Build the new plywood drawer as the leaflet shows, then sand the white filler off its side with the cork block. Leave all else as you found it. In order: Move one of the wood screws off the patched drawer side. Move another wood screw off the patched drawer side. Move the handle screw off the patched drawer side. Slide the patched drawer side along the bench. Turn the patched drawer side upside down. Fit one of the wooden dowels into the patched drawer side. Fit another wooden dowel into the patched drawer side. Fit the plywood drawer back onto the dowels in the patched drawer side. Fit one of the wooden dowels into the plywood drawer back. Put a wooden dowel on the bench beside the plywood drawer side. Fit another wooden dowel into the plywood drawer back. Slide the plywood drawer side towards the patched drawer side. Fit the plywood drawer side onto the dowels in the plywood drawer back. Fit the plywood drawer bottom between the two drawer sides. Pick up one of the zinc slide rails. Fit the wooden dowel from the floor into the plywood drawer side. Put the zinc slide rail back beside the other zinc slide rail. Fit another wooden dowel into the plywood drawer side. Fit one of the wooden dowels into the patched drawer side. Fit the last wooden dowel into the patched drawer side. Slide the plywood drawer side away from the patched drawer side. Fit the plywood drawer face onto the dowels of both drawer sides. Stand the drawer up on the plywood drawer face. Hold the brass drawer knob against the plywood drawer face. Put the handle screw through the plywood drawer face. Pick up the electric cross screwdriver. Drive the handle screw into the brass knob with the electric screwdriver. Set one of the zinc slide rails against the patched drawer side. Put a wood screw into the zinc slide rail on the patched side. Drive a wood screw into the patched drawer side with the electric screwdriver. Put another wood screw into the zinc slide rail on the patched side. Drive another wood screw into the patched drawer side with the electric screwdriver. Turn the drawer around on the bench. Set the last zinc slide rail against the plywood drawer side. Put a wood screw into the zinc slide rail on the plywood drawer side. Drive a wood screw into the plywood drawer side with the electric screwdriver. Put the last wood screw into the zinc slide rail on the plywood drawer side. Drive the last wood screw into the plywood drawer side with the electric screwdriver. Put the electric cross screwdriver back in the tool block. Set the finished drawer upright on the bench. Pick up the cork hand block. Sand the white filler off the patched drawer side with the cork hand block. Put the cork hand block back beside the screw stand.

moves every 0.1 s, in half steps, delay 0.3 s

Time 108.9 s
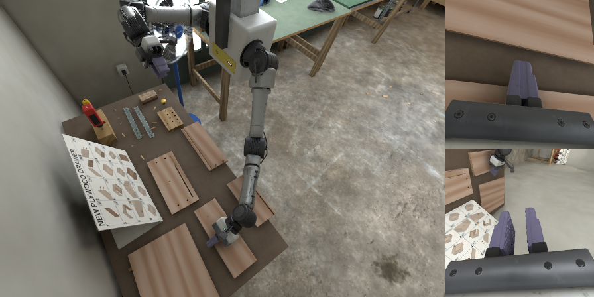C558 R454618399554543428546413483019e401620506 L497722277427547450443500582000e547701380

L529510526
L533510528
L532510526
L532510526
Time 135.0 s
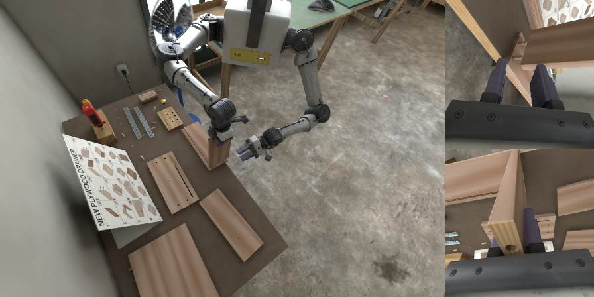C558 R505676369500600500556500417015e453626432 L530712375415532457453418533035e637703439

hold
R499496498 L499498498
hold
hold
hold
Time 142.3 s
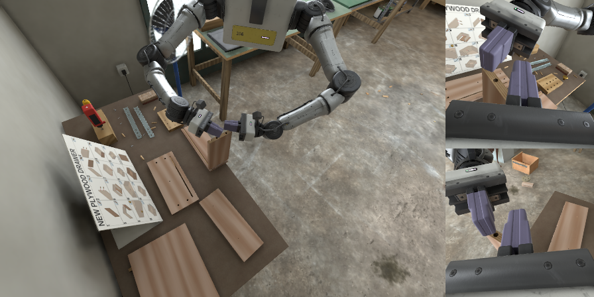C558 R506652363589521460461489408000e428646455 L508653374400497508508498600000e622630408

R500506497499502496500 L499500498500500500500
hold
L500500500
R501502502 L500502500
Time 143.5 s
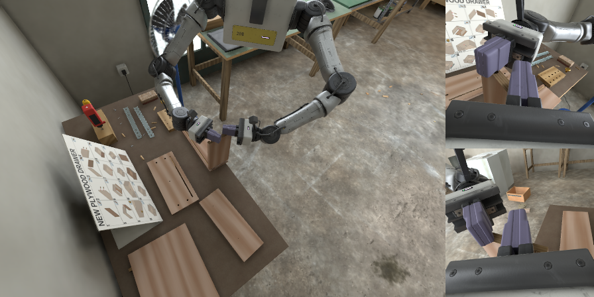C558 R505660361586499449449500414000e434662461 L507660373401499510510500599000e619633408

hold
R500522507 L499524506
hold
R500528507 L502532506
R502534509 L502540506
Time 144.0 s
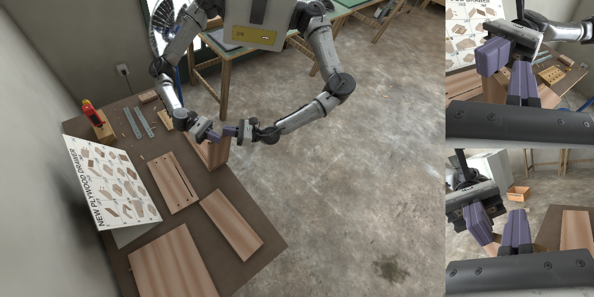C558 R505661361586499449449500414000e434663461 L507660373401500510511499599000e619634409

R500538510 L502544506499500498500
R500540510 L503548508
R501538512 L503546508
R499536513 L503544510
hold
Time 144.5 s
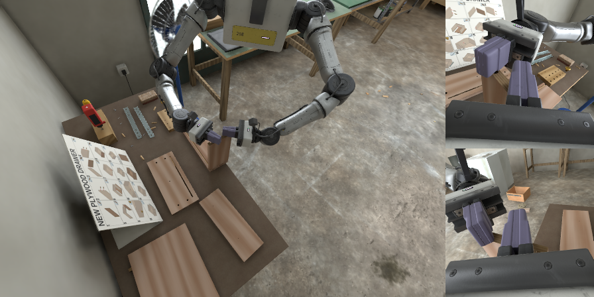C558 R505662361586499449449500414000e435664462 L507662373401500511511499599000e619635409

hold
R499538513 L503544510
L503546510
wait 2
R499524513 L501530512
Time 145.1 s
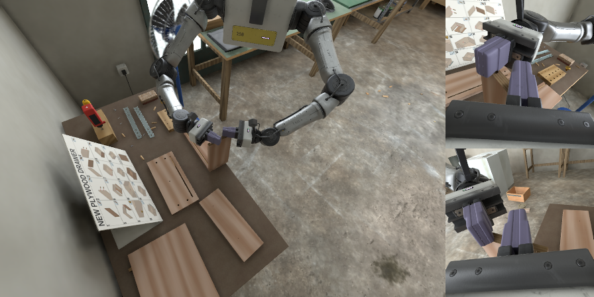C558 R505663361586499449449500414000e435664462 L507662373401500511511499599000e619635409

R498508511 L500514510e500500500
R499494508 L500496507e500490497
R502480503 L501482502e502484496
R502478499 L500478500
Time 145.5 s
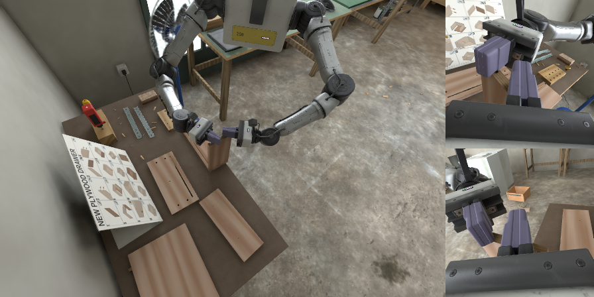C558 R505663361586500449449500414000e435664462 L507662374401500511511499599000e619635409

hold
hold
hold
hold
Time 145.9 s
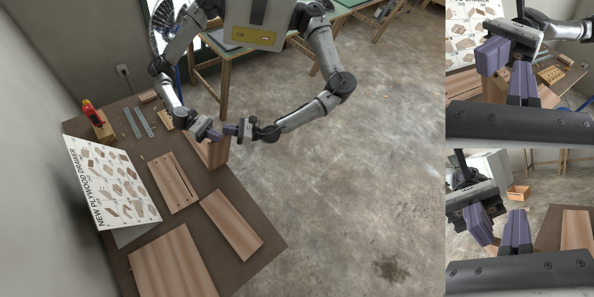C558 R505660362586500449449500414000e433662461 L507659374401500511511500599000e620632408

hold
R500500500 L499502498
L500504500
hold
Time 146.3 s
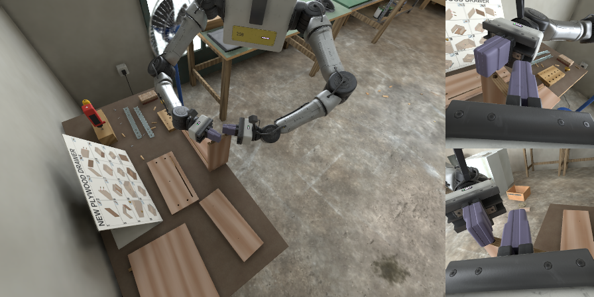C558 R505660362586500449449500414000e433662461 L507659374401500511511500599000e620632408

hold
hold
R500490500 L502486509
R494474502 L505474524
R474454505e470466502 L512480546
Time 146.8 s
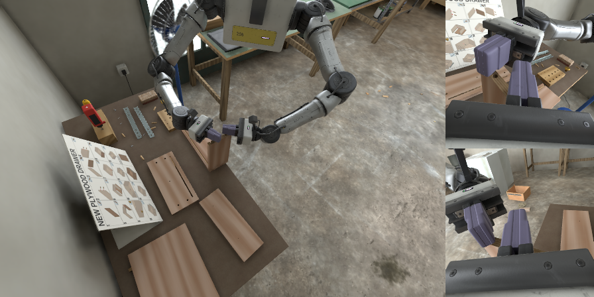C558 R505659362586500449449500414000e433662461 L507660374401500511511500599000e620632408

R452442508 L517496567
R437434512 L518502579
R433434514 L517500574
R434432511 L512500546
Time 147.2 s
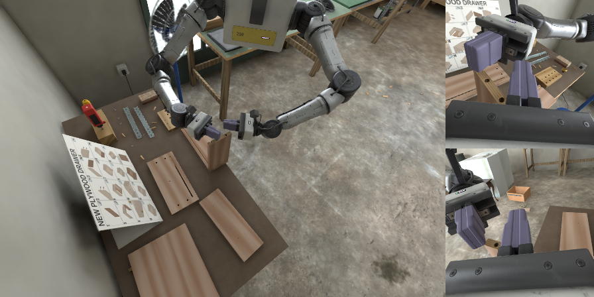C558 R504656362586500449449500414000e430658461 L508656377401500510510500599000e624631409

R435434510
R447446509
R463462507
R482482503
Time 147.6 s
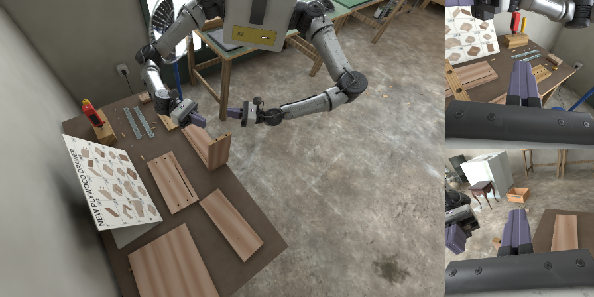C558 R489640365586500449449500414000e420649465 L512656394401500510510500599000e633635412

R496494501
hold
hold
L500502500
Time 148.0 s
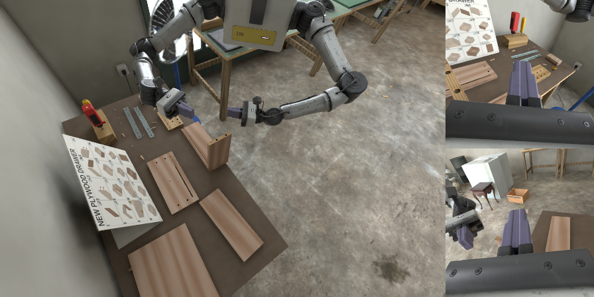C558 R481631367586500449449500414000e416644467 L511656394401500511511500599000e633635412

R500510500e498504501 L500510500e499504498
R500524500e498518501 L500522500e499518498
R500538500e498536501 L500536500e500534500
R500548500e501548502 L501550502e500548500
R500554500e501550502 L501554502e498552501
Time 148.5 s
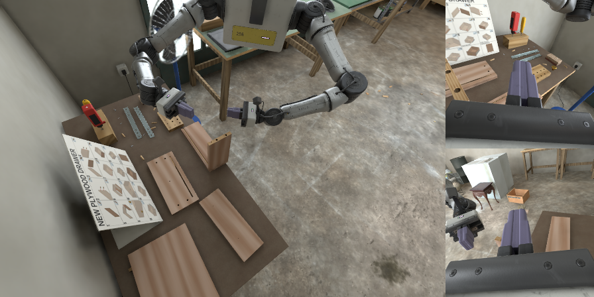C558 R481631367586500449449500414000e416645467 L512657393401500511511500599000e633635412

R500550500e501548502 L500550500e498550501
R500544500e500544500 L499542498e500544500
R500544500e500544500 L500544500e500544500
R500544500e500544500 L500544500e500544500
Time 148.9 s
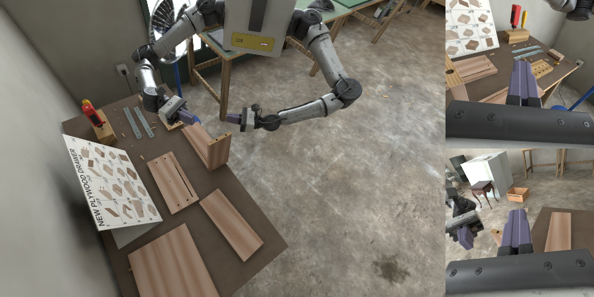C558 R481641367586500449449500414000e416654467 L512666394401500511511500599000e633644412

R500542500e500544500 L500544500e500542500
R500540500e500542500 L500540500e500542500
R500534500e497536500 L500534500e502536499
R500522500e497526500 L500522500e502524499
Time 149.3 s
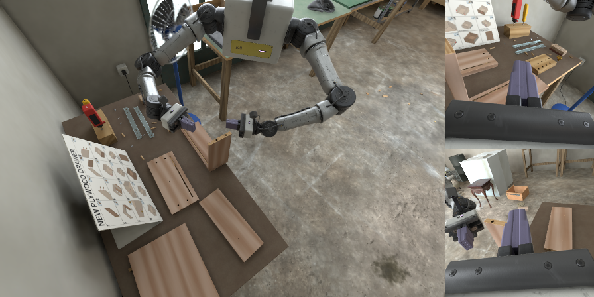C558 R481651367586500449449500414000e416663467 L512676393401500511511500599000e632654412

hold
hold
hold
hold
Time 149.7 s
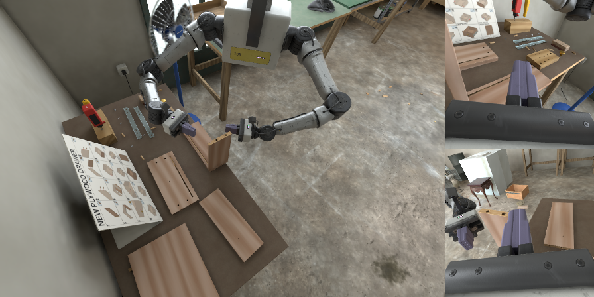C558 R481658367586500449449500414000e416671467 L512683394401500511511500599000e633661412

hold
R482516503506502508530
R462532506514504519500 L500500500
R439552508524506529500
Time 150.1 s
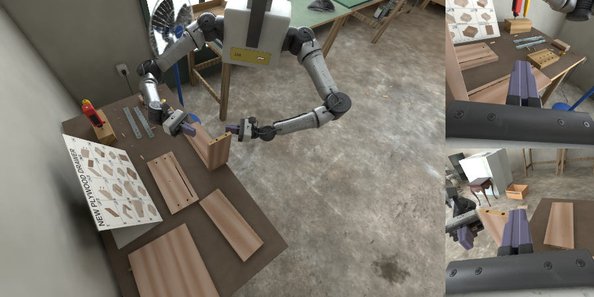C558 R481658367586500449449500414000e416671467 L512683393401500511511500599000e633661412

R424566511530508538500
R415572513534508540500
R413572514534508540500
R413572514532508541500
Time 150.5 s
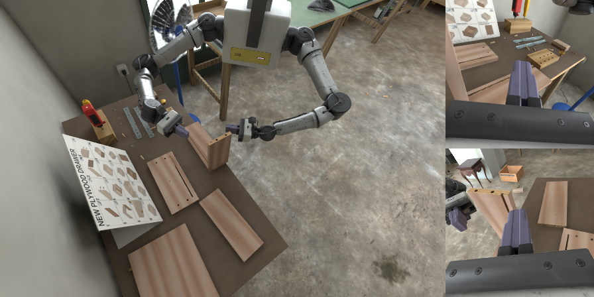C558 R471666368582520447446502416001e411666470 L511683394401500511511500599000e633661412

R413572517534508542500
R413572517535508541500e495462496
R413570517535508541500
R412568515534506542500
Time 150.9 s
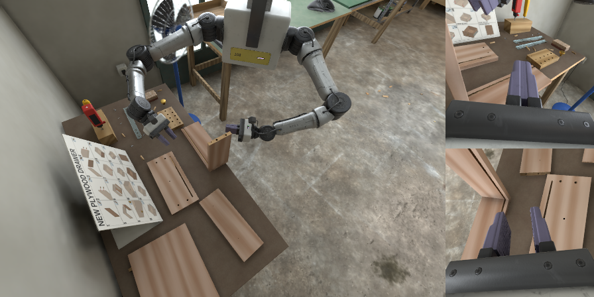C558 R453682371568556452439505421030e407656473 L512683394401500511511500599000e633661412

R413568517532506541500
R413568517534508542500
R411568518534508542500
R413566517534508542500
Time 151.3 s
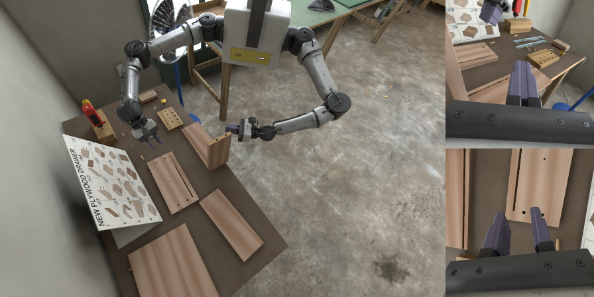C558 R433697375544583467434505425030e406650472 L511683394401500511511500599000e633661412

R416562517534508540500
R431550514526506533500
R451538511518504524500e522502469
R475520506509502513500
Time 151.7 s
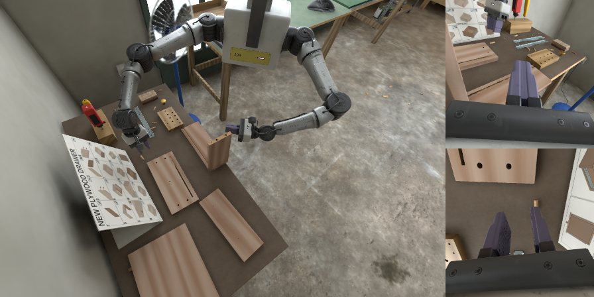C558 R414711379515598488428502431030e410650466 L511683394401500511511500599000e633661412

R493506500504500505500
hold
hold
hold
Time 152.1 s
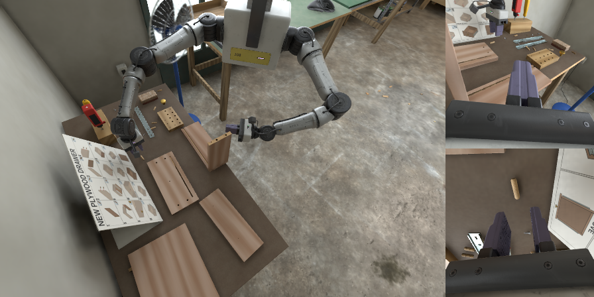C558 R405717381500600499426500433030e415650459 L512683394401500511511500599000e633661412

hold
R503520500
R504538499502502499500
R506544501502504499500
R504538499
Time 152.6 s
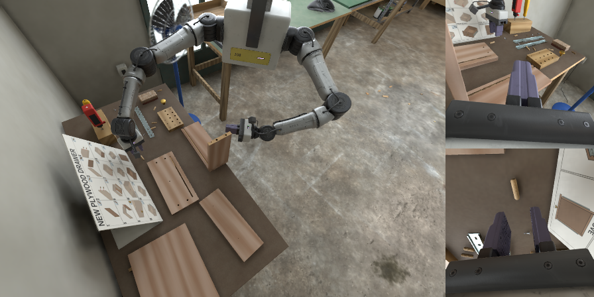C558 R405718380500600500426499433030e415650459 L512683394401500511511500599000e633661412

R502532499
R499524498
R500514500
hold
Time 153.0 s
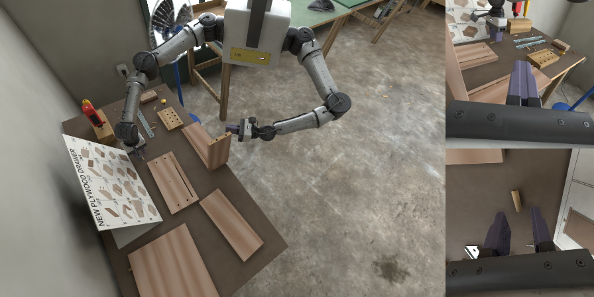C558 R406726380500600500425500434030e418655457 L512683394401500511511500599000e633661412

hold
R501502502500500500470
hold
hold
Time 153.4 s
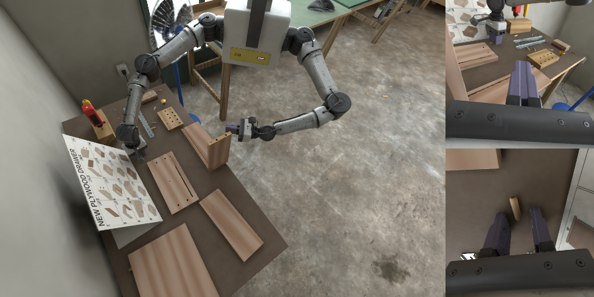C558 R406729380500600500425500434030e419657457 L511683393401500511511500599000e633661412

hold
hold
hold
hold
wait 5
